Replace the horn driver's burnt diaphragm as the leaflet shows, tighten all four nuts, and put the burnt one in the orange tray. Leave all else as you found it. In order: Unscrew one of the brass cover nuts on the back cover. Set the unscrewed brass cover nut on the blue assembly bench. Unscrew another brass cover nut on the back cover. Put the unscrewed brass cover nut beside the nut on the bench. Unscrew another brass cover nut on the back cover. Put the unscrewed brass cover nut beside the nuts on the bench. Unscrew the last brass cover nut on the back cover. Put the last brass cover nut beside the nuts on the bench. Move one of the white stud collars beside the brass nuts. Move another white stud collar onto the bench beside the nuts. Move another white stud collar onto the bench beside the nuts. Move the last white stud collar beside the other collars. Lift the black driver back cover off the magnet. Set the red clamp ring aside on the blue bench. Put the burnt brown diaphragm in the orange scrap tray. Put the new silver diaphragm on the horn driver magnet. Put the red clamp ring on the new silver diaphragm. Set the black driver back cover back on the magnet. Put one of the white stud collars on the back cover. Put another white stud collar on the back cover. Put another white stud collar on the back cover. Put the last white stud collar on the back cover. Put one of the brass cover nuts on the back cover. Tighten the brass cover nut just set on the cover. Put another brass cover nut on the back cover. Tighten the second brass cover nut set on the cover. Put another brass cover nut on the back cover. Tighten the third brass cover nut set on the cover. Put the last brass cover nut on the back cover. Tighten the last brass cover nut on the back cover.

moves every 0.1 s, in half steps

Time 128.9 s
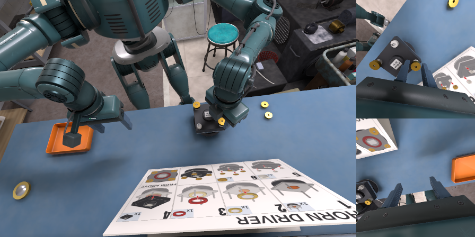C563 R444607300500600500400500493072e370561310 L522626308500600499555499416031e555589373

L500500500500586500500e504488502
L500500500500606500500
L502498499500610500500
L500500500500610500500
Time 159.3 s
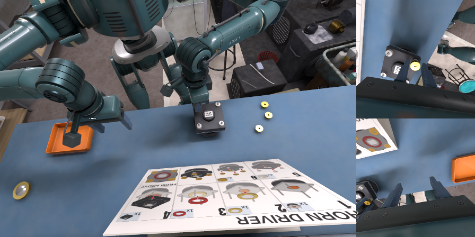C563 R444607300500600500400500493072e370560310 L502626325500600499489501599031e558580375

L500500500500618497500
L500500500499618498500e499492498
L500500500500618500500
L500500500500618500500
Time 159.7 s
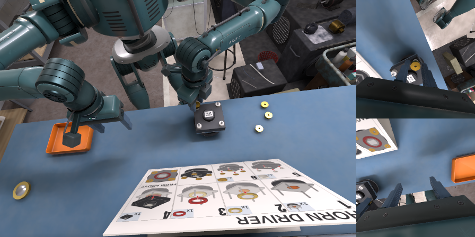C563 R444607299500600500400500493072e370560310 L502626325500600499561501579031e558579375

L500500500500620500500
L500500500500620500500e499494498
L500500500502620499500
L500500500499616498500
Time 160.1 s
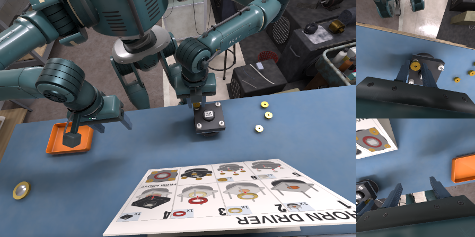C563 R444607299500600500400500493072e370560310 L502626325500600499600500491031e558578375

L500500500500594500500
L500500500500564500484
L500500500500534500500
L500500500500512500500
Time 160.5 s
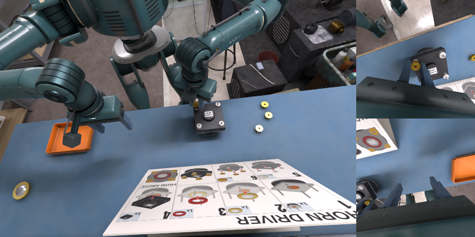C563 R444607299500600500400500493072e370560310 L502626325500600499588499452023e558578375

hold
L500500500500496500500
L500500500500462500492e499496498
L500500500500418500500
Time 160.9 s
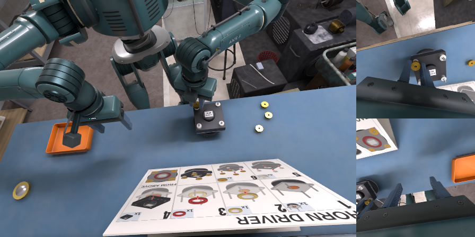C563 R444607299500600500400500493072e370560310 L502626325500600499595500469022e558578375

L500500500500392500500
L500500500498388501500e500500500
L500500500498388501500
L500500500498386501500
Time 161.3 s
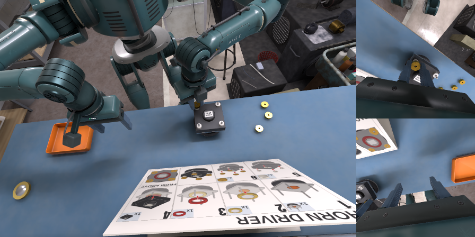C563 R444607299500600500400500493072e370560310 L502626325500600499587500550022e558578375

L500500500500388503500
L500500500500388503500e501502502
L500500500500386500500
L500500500500386500500
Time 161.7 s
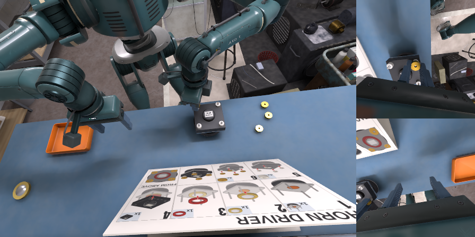C563 R444607299500600500400500493072e370560310 L502626324500600499530501595022e558579375

L500500500500388500500
L500500500498388501500e501502502
L500500500498386501500
L500500500500388500500
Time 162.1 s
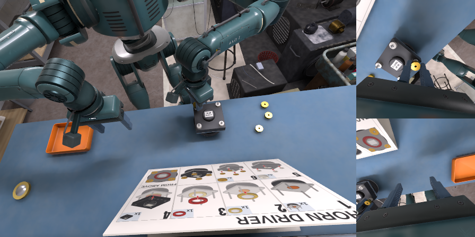C563 R444607299500600500400500493072e370560310 L502626324500600499448501586022e558580375

L500500500500388500500
L500500500500386500500e500502500
L500500500498386501500
L500500500498388501500
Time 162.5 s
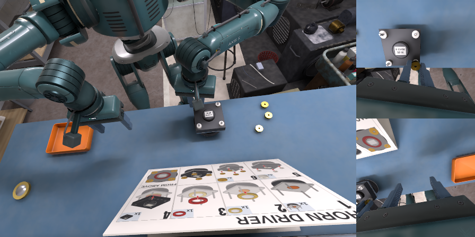C563 R444607299500600500400500493072e370560310 L502626324500600499400500508022e557581375

L500500500498388501500
L500500500500386500500e501504502
L500500500498386501500
L500500500498386501500
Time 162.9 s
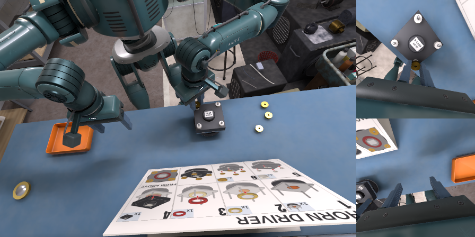C563 R444607299500600500400500493072e370560310 L502626324500600499421500439022e557583375

L500500500498386501500
L498500501498388501500e503504503
L498500501498388501500
L500500500498392501500
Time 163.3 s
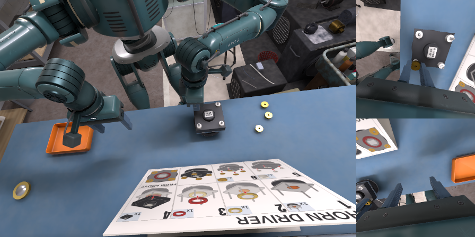C563 R444607299500600500400500493072e370560310 L503626324501600499504499400022e557584375

L500500500498424501500
L500500500498468501500
hold
hold
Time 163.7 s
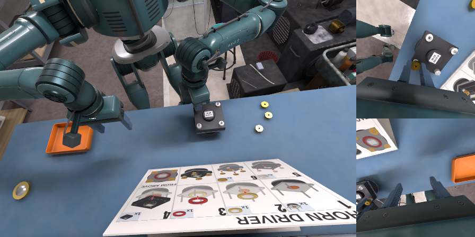C563 R444607299500600500400500493072e370560310 L503626324500600499527499404022e557585375

L500500500500500500510
L500500500500500500509
hold
hold
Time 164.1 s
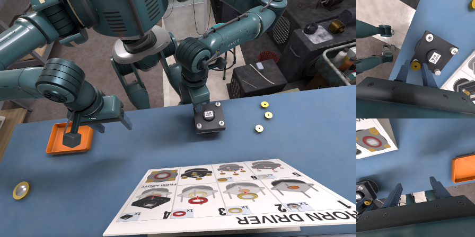C563 R444607299500600500400500493072e370560310 L502626325500600499527499404031e557585375

L500500500500518500500
L500500500500560500500
L500500500500594500500e503488500
L500500500500606500500
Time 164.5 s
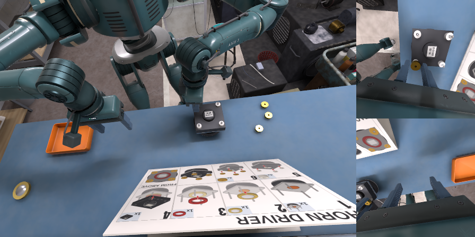C563 R444607299500600500400500493072e370560310 L502626324500600499488499401031e557584375

L500500500500608500500
L500500500500610500500
L500500500502610499500
L500500500502610499500e503486500
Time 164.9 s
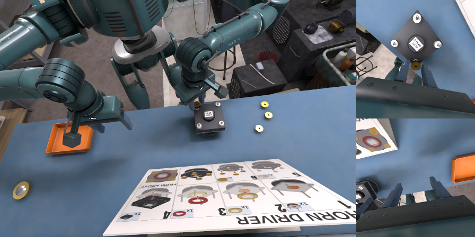C563 R444607299500600500400500493072e370560310 L503626325500600499420499440031e557583375

L500500500500610500500
L500500500500608500500
L500500500500608500500
L500500500500610500500
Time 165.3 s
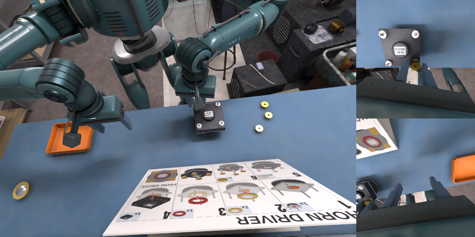C563 R444607299500600500400500493072e370560310 L502626324500600499404500528031e557581375

L500500500500610500500
L500500500499608498500
L500500500499608498500e503486500
L500500500502610499500
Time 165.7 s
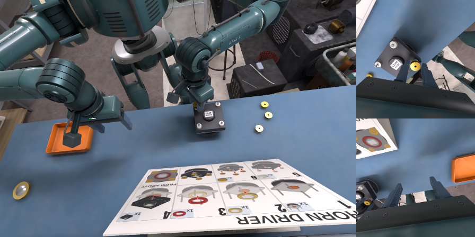C563 R444607300500600500400500493072e370561310 L502626325500600499455501589031e558580375

L500498500502610499500
L500498500500610500500
L501500502500610500500
L500502500500610500500
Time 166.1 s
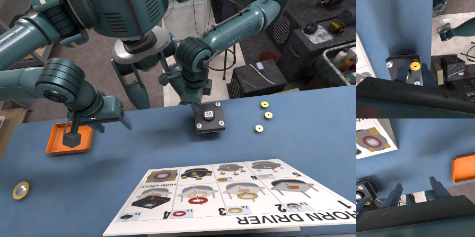C563 R444607300500600500400500493072e370561310 L502626325500600499534501594031e558579375

L500500500499600498500e500492500
L500500500499576498500
L500500500500548500484
L500502500500522500500
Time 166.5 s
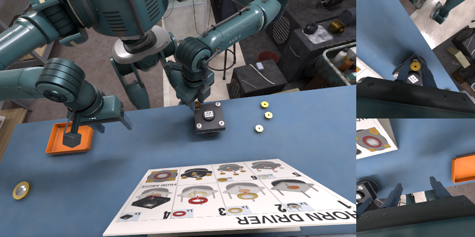C563 R444607300500600500400500493072e370560310 L502626325500600499574501568029e558579375

hold
hold
L500500500500482500500
L500500500500438500500
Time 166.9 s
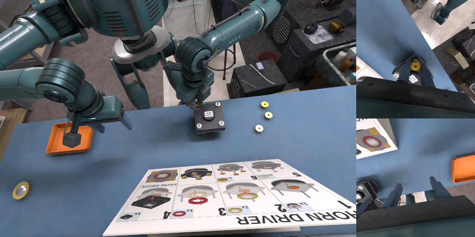C563 R444607299500600500400500493072e370560310 L502626325500600499568501574024e558579375

L500500500500402500500
L500500500500388500500e500500500
L500500500500386500500
L500500500498386501500
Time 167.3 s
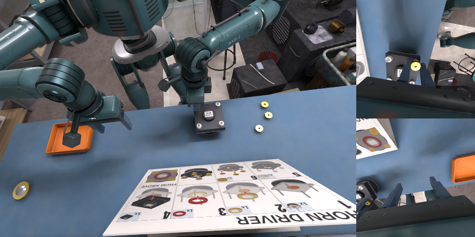C563 R444607299500600500400500493072e370560310 L502626324500600499502501600024e558579375

L500500500498384501500
L500500500498384501500e501502502
L500500500498386501500
L500500500498386501500
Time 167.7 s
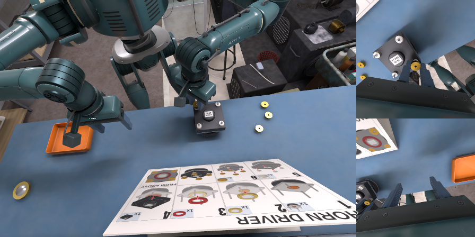C563 R444607299500600500400500493072e370560310 L502626324500600499419501558024e558580375

L500500500500386500500
L500500500500386500500e500502500
L500500500498386501500
L500500500498386501500
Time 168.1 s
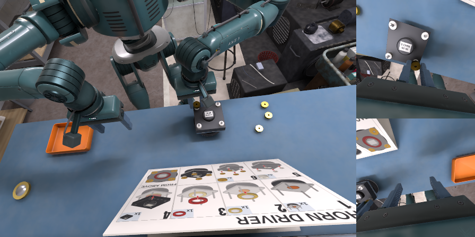C563 R444607299500600500400500493072e370560310 L502626324500600499403500477024e557581375

L500500500498386501500
L500500500498386501500e501502502
L500500500498386501500
L498500501500386503500
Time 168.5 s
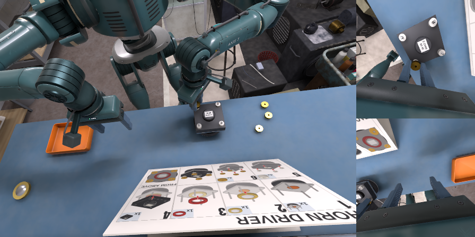C563 R444607299500600500400500493072e370560310 L502626324501600499453499412024e557582375

L498498501500384503500
L500496500498384501500
L500496500500404500500e499500498
L500496500500448500500
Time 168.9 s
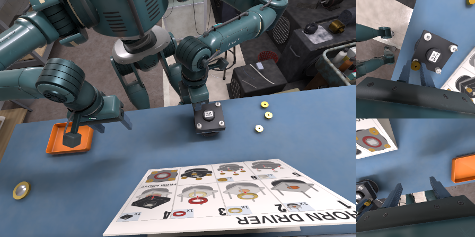C563 R444607300500600500400500493072e370560310 L502625325500600499526499403024e557584375

L500498500500484500500
hold
hold
L500490500
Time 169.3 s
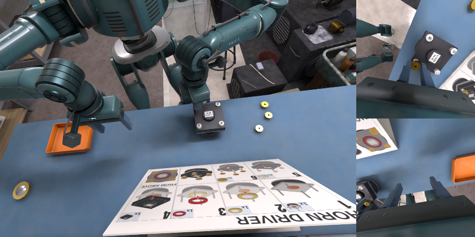C563 R444607299500600500400500493072e370560310 L502625325500600499528499404024e557584375

L503482500500506500500
L525482503500526500500
L552486507500552500500e531480532
L577492510500578500500e545466549
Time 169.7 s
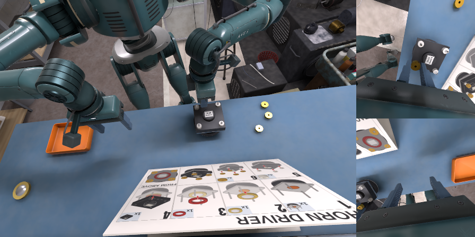C563 R444607299500600500400500493072e370560310 L510621325500600499501499400024e560581378

L594496511502594499500e544474557
L605498512502600499500e542488561
L608500513500602500500
L605508512500602500500
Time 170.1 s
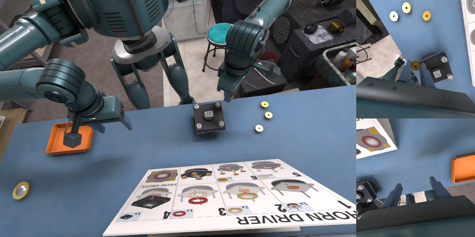C563 R444608300500600500400500493072e370561310 L530621328499600499441499420024e569578391

L603518512502604499500
L594540511500606497500
L573564508499610498500e513518538
L549578507500606500500e506522523
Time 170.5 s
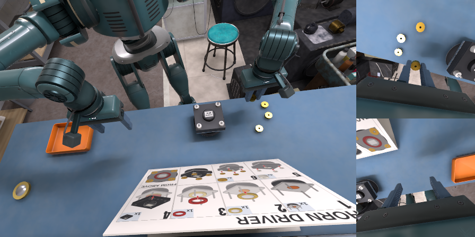C563 R444607299500600500400500493072e370560310 L551632330499600499400499496024e574580401

L527574504502588499500e501528514
L510558502499560498500
L500542500499530498500
L500528500
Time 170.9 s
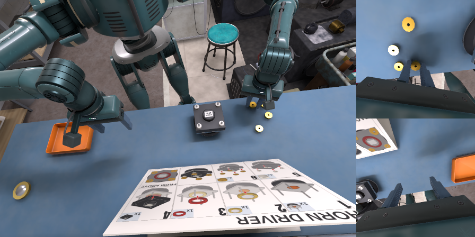C563 R444607300500600500400500493072e370560310 L553643330500600499405500532024e574585402

L500516500
L500506500
hold
L500502500
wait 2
L500502500500500500510
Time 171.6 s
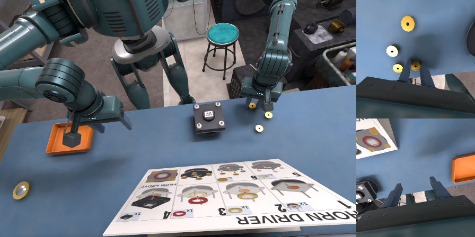C563 R444607300500600500400500493072e370560310 L553645330500600499405501532024e574586402

L500502500500500500509
hold
hold
L500496500
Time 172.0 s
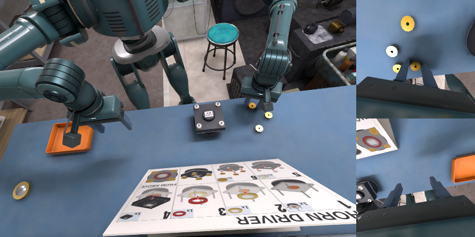C563 R444607299500600500400500493072e370560310 L553645330500600499405501532033e574586402

L500486500
L497470500500500500494
L493452498
L482438497
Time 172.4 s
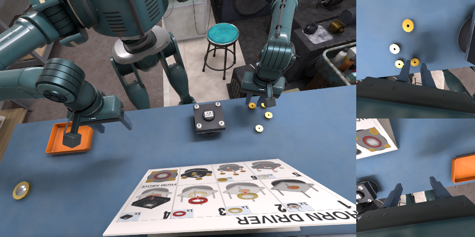C563 R444607299500600500400500493072e370560310 L552637330500600499405501532027e574584402

L458426493
L432426489
L406442486e482478453
L399464487e476482445
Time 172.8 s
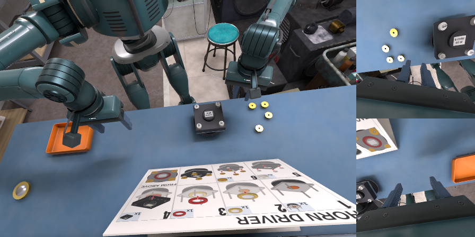C563 R444607299500600500400500493072e370560310 L536623328500600499405501532027e572579395

L406480486
L427492489
L450498492
L468502495
